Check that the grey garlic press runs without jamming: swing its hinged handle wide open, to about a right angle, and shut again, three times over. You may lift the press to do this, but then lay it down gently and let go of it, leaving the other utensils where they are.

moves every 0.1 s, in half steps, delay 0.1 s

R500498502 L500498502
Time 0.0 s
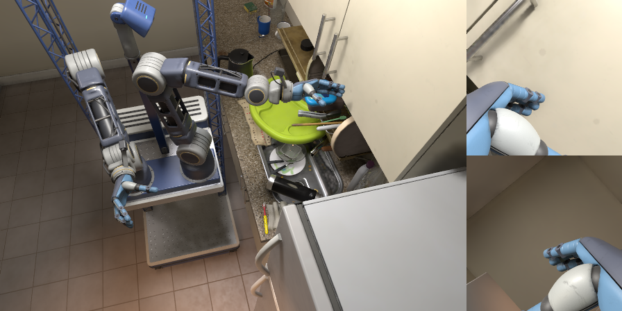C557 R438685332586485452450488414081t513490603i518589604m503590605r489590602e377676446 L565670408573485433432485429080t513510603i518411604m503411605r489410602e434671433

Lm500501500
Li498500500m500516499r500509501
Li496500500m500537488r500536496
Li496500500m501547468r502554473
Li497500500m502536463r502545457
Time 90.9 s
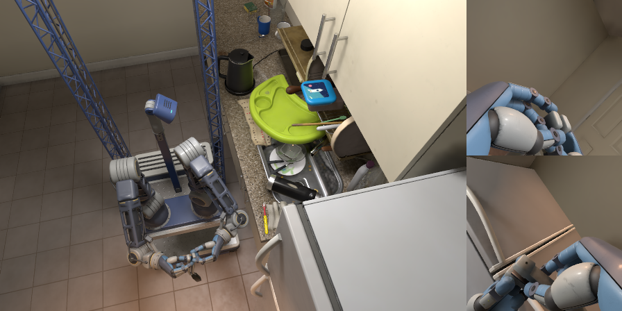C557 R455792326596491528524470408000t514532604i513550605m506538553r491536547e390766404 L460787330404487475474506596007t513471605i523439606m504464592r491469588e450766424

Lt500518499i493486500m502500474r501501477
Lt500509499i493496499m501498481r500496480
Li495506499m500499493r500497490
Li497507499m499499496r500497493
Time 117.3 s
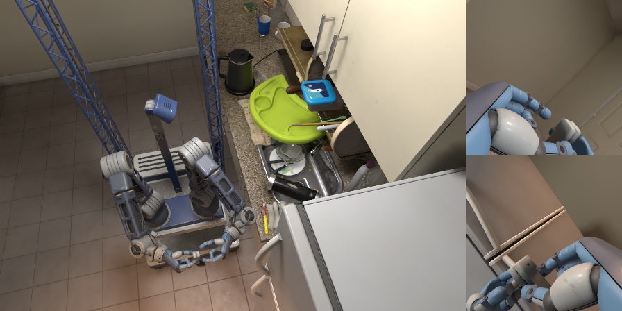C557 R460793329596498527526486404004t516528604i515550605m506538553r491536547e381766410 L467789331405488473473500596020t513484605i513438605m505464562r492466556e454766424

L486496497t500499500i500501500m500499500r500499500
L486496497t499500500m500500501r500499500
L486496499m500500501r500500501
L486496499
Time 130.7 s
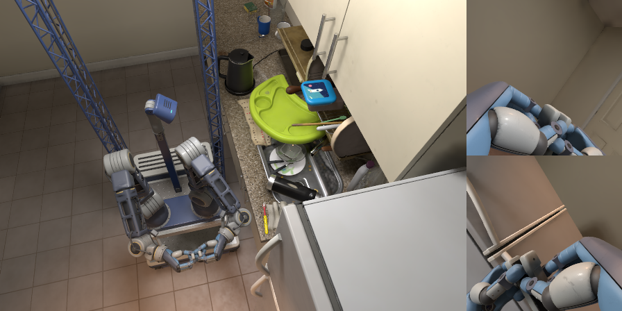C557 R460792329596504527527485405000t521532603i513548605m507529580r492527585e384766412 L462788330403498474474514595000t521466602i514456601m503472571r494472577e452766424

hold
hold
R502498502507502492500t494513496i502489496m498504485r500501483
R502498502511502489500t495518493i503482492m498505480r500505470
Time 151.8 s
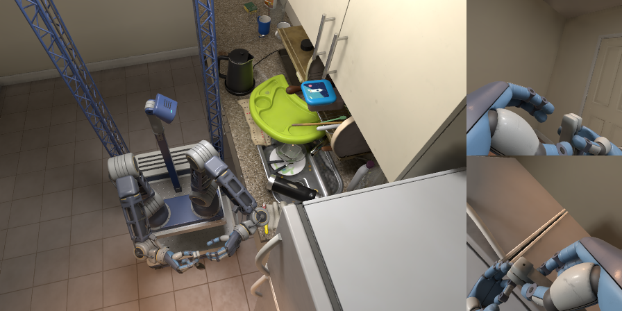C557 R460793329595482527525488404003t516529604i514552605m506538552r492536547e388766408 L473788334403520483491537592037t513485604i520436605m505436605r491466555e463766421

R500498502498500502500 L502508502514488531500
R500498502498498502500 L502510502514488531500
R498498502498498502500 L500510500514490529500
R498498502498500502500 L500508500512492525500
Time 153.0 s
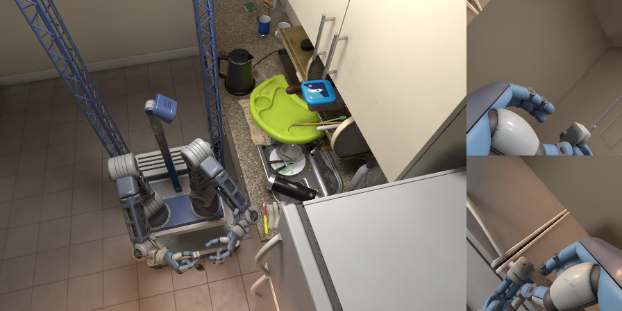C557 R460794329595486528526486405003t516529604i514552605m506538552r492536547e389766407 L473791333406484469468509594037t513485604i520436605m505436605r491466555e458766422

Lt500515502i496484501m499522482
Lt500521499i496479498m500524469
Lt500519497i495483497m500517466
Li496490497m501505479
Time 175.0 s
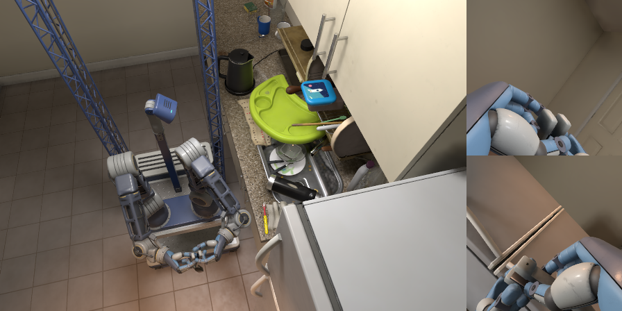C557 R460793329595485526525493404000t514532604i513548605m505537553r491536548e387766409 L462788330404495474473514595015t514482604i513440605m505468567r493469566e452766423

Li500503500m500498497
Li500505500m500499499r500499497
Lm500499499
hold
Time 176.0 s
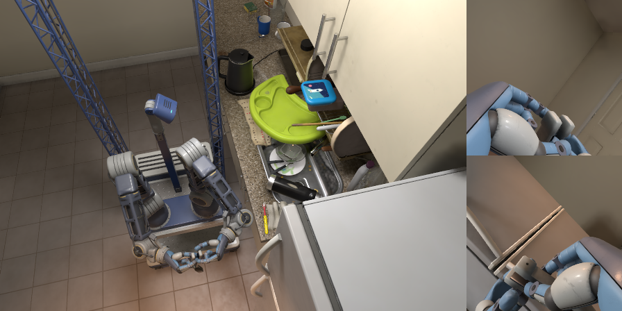C557 R460792329595484526525492404000t514533604i513548605m505537553r491536547e387766409 L465789331404495474473514595020t513483604i513438605m505464562r492466556e453766423

L549494517493506483500
L529490514488508477500
L505486508484508471500
L494484506484508469500
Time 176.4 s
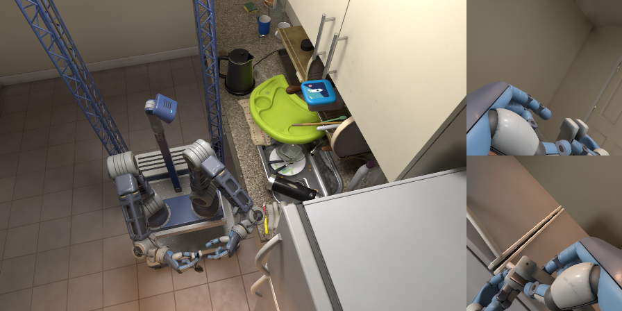C557 R460792329595485526525492404000t514533604i513548605m505537553r491536547e387766409 L473788334403507478480524595020t513483604i513438605m505464562r492466556e460766422

L492484505484510469500
L491482507484510469500
R500498502502500498500 L491482507484510467500
R500498502502500496500 L491484507484510467500
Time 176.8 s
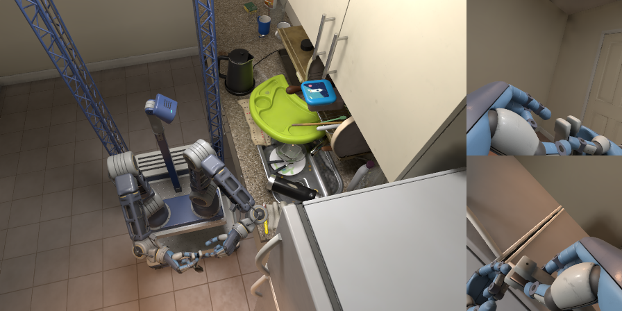C557 R460792329595484526525493404000t514533604i513548605m505537553r491536547e387766409 L472785335406528483495539592020t513483604i513438605m505464562r492466556e460766421

R500498502500500496500t504527486i505478489 L491484507484510469500
R500498502500498496500 L491484507484510469500
R500498504500498496500 L491484507484510469500
R500498502500500496500 L491484507484510469500
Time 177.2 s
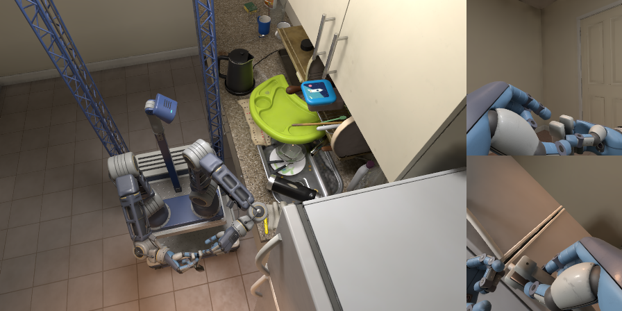C557 R460792329594481527526493404000t515533604i513548605m505537553r491536547e388766408 L470783336414549485512549587020t513483604i513438605m505464562r492466556e459766422

R500498502502500496500 L489484507484508469500
R500498502502500494500 L489484507484508469500
R500498504500500494500 L491484507484510469500
R500498504500498494500 L491486507484510469500
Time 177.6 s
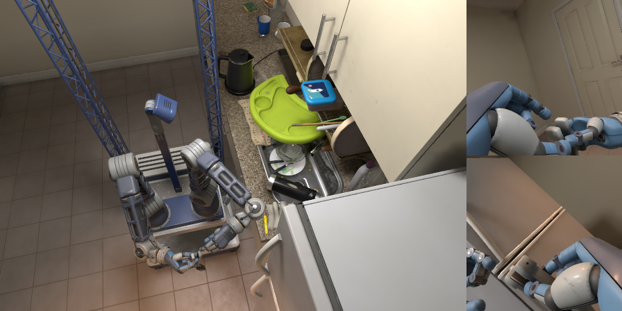C557 R460792329594477526525493404000t515533604i513548605m505537553r491536547e389766408 L469780337427566484531553579020t513483604i513438605m505464562r492466556e458766422

R500498502502498494500 L489486509484510469500
R498498502502500494500 L489484509484510469500
R500498502502500496500 L489484507484510469500
R500500502502500496500 L489488507484510467500
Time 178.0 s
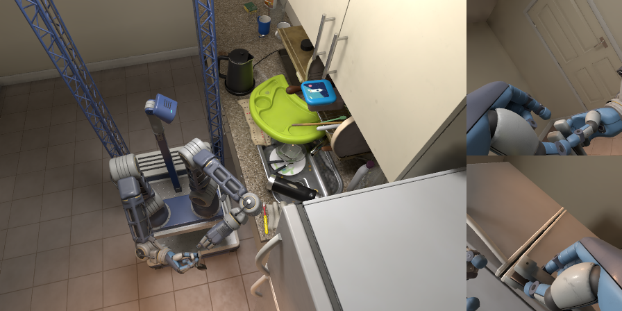C557 R460792329593473526526494404000t515533604i513548605m505537553r491536547e390766407 L467778338443580480549553569020t513483604i513438605m505464562r492466556e455766423

R500498502500500494500 L488492505482510467500
L486494503482508469500
R500498504500498496500 L488496501484508469500
R500498504502498496500 L488498501484510469500
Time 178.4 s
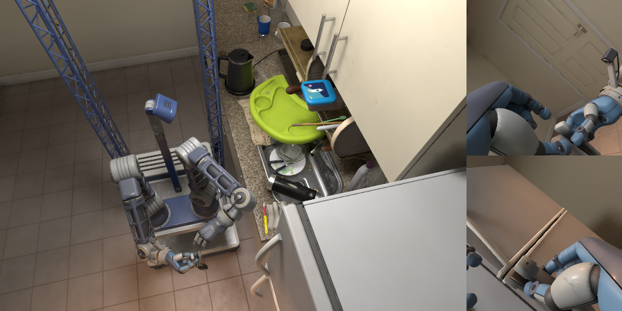C557 R460792329592470527526494404000t515533604i513548605m505537553r491536547e391766406 L465777338463589472566546559020t513483604i513438605m505464562r492466556e452766424

R500498502502500496500 L486498499484510469500
R500498502500500496500 L486498501484508469500
R500498502500500496500 L486498501484510469500e470504504
L486498501484510467500e470504504
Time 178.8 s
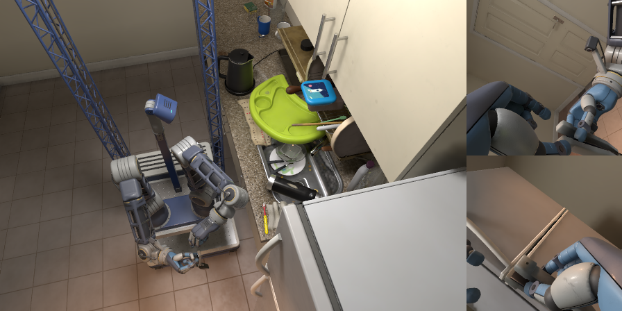C557 R460793329590467527526494404000t515533604i513548605m505537553r491536547e392766405 L463777338482591463580535549020t513483604i513438605m505464562r492466556e448766426

R500498502500500498500 L486498501484508467500
R500498502500500498500 L486498501484508469500
R500498502502500498500 L488500501486510471500
L490500501488508473500
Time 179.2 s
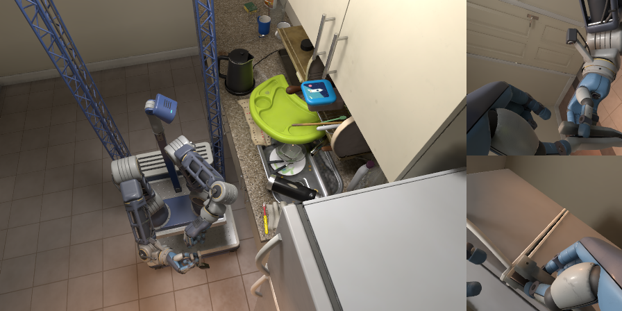C557 R460793329590465526526494404000t515533604i513548605m505537553r491536547e392766404 L461777337502588453590519539020t512483604i513438605m505464562r492466556e441767427

L490498501488506477500
L492498501489506481500
L494500504493504485500
hold
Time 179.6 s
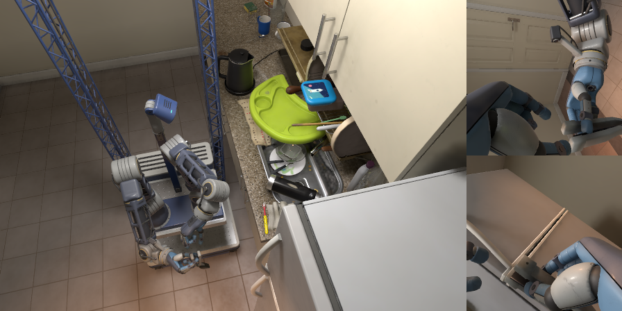C557 R460793329590465526526495404000t515533604i513548605m505537553r491536547e392766405 L459777336513583446594507533020t513483604i513438605m505464562r492466556e436768429

L498498502
hold
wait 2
Lt500503501i501496501m500500504
Lt500511502i501488501m499498517
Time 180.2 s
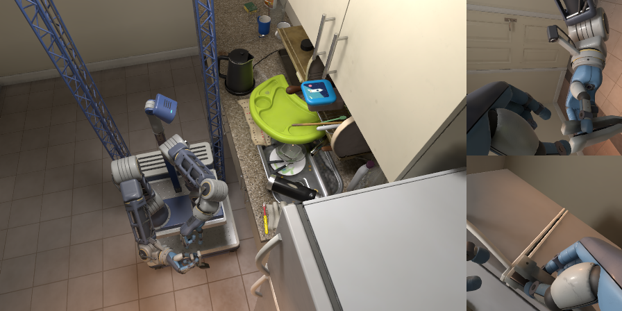C557 R460793329590465526526495404000t515533604i513548605m505537553r491536547e392766405 L459777336514582445594506533020t512483604i513438605m505464562r492466556e435768429

Lt500520500i503482500m499480535
Lt500523498i504479498m499454537
Lt500518497i503486498m501454525
Li505491498m501465508
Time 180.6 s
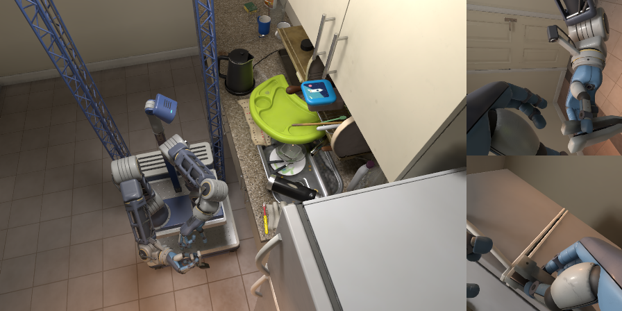C557 R460793329590465526526495404000t515533604i513548605m505537553r491536547e392766405 L459777336514582445594506533065t512504604i516417605m504436602r492466556e435768429

Lm501483500
hold
Lm500497500
hold
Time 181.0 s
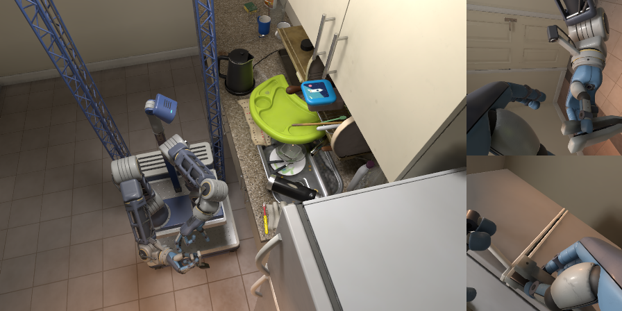C557 R460793329590465526526495404000t515533604i513548605m505537553r491536547e392766405 L459777336514582445594506533080t512511603i520411604m505410605r492466556e435768429

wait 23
Rt505527486
hold
hold
hold
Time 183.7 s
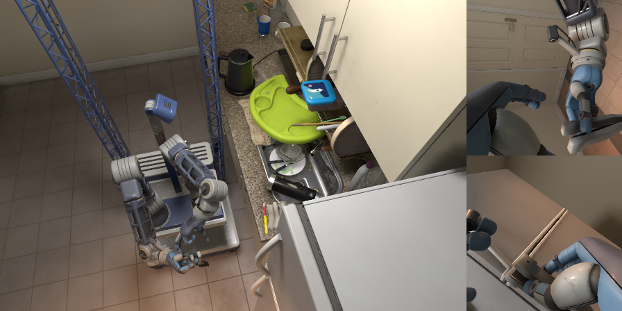C557 R460792329590465526526495404000t516534604i513548605m505537553r491536547e392766405 L459777336514582445594506533080t512511603i520411604m505410605r492466556e435768429

hold
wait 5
Rt502526486
hold
hold
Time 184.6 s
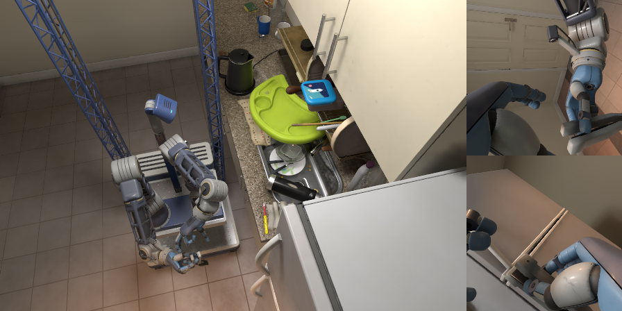C557 R460793329590465526526495404000t517534604i513548605m505537553r491536547e392766405 L459777336514582445594506533080t512511603i520411604m505410605r492466556e435768429

hold
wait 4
L500502500500502498500t500488502i500509502m500507500
L500506496t500482502i500517501m500512500
L500510494502500498500m500512500
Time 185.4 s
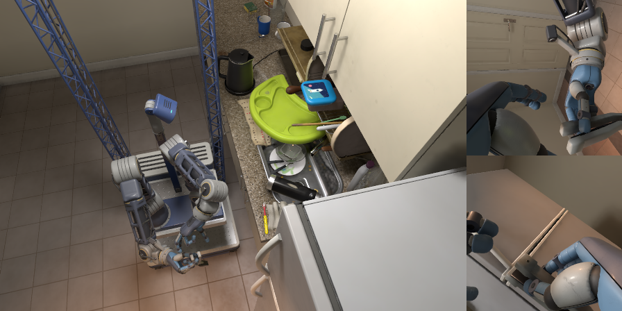C557 R460792329590465526526495404000t517534604i513548605m505537553r491536547e392766405 L459777336515582445594505533078t512506604i520416605m505414605r492466556e436768429

Rt501525487 L500512494502500496500t500488500i500511500m500512500
L501512492502500496500t500495500m500512500
L501514490502500496500t500494500i500503500m500502500
L503514492t501481497i499511499m500507499r500500498
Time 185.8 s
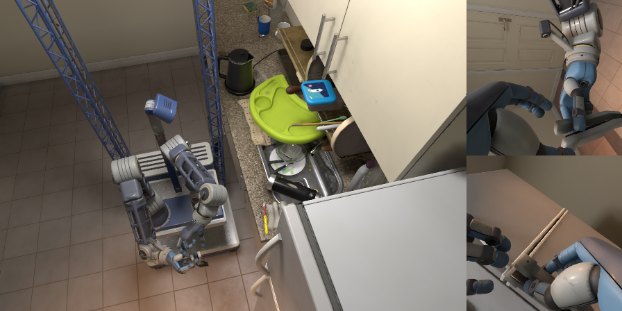C557 R460793329590465526526495404000t516534604i513548605m505537553r491536547e392766405 L460780334517583447594502533049t512491605i520430605m505429605r492466556e436768429

L503514492500500498500t501495500i499502500m500503500r500501500
L501512492500500498500t501484497i499509499m500512498r500500498
L500512494t500509501i500496500m500501500r500500501
L500510494t499510500
